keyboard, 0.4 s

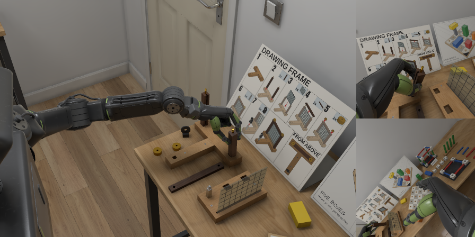R 167 703 342, 17 37 91, 92 27 -28, 96, tips 15 -12 123, 21 106 124, 4 106 125, -13 107 122, -28 104 102. L 158 911 904, 44 83 -35, -84 26 -47, 15, tips 16 -32 125, 24 -61 126, 7 -62 125, -10 -43 56, -22 -41 51. Base. Camera 1052, -1 68 74, 100 1 0

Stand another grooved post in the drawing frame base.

L> d2 r1 w6 k4 j1 x14
